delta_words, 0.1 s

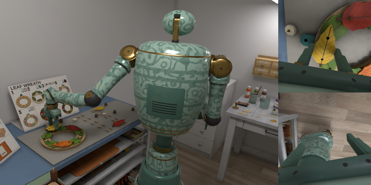R 467 741 1420, 0 100 0, 97 0 -25, 110. L -485 669 1192, 0 100 0, 79 0 -61, 54. Base. Camera 1530, 2 33 94, 100 -6 0

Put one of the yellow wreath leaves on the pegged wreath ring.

R right 0 L down 7 tipaway 0 close 10 B500500500
